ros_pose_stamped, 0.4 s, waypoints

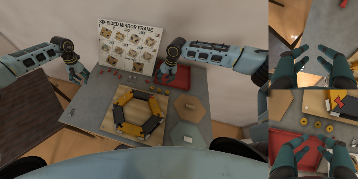R 495 -223 80, 0 0 -100, 15 99 0, 22, tips 19 -19 131, 19 19 131, -19 19 131, -19 -19 131. L 529 274 81, -14 0 -99, -1 -100 0, 22, tips 19 19 131, 19 -19 131, -19 -19 131, -19 19 131. Base. Head -5 58. Camera 123 -7 587, 53 -5 -85, -9 -100 0
right_pose: {position: {x: 0.4955, y: -0.2234, z: 0.0800}, orientation: {x: -0.075, y: -0.997, z: 0.000, w: 0.001}}
right_gripper: {position: 0.0218}
right_thumb: {thumb_x: 0.0186, thumb_y: -0.0191, thumb_z: 0.1313}
right_index: {index_x: 0.0186, index_y: 0.0189, index_z: 0.1312}
right_middle: {middle_x: -0.0186, middle_y: 0.0189, middle_z: 0.1309}
right_ring: {ring_x: -0.0186, ring_y: -0.0188, ring_z: 0.1314}
left_pose: {position: {x: 0.5286, y: 0.2736, z: 0.0810}, orientation: {x: 0.998, y: -0.003, z: -0.069, w: 0.000}}
left_gripper: {position: 0.0217}
left_thumb: {thumb_x: 0.0185, thumb_y: 0.0189, thumb_z: 0.1311}
left_index: {index_x: 0.0186, index_y: -0.0190, index_z: 0.1313}
left_middle: {middle_x: -0.0186, middle_y: -0.0192, middle_z: 0.1314}
left_ring: {ring_x: -0.0186, ring_y: 0.0189, ring_z: 0.1310}
base: {forward: 0.0000, left: 0.0000, turn_left: 0.000}
head: {pan: -0.088, tilt: 1.012}

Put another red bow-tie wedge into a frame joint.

right_pose: {position: {x: 0.4955, y: -0.2231, z: 0.0801}, orientation: {x: -0.074, y: -0.997, z: 0.000, w: 0.001}}
right_gripper: {position: 0.0223}
right_thumb: {thumb_x: 0.0186, thumb_y: -0.0192, thumb_z: 0.1316}
right_index: {index_x: 0.0186, index_y: 0.0195, index_z: 0.1316}
right_middle: {middle_x: -0.0186, middle_y: 0.0195, middle_z: 0.1317}
right_ring: {ring_x: -0.0186, ring_y: -0.0188, ring_z: 0.1313}
left_pose: {position: {x: 0.5286, y: 0.2738, z: 0.0809}, orientation: {x: 0.998, y: -0.003, z: -0.069, w: 0.001}}
left_gripper: {position: 0.0211}
left_index: {index_x: 0.0186, index_y: -0.0187, index_z: 0.1314}
left_middle: {middle_x: -0.0186, middle_y: -0.0195, middle_z: 0.1315}
left_ring: {ring_x: -0.0186, ring_y: 0.0190, ring_z: 0.1317}
base: {forward: 0.0086, left: 0.0491, turn_left: -0.132}
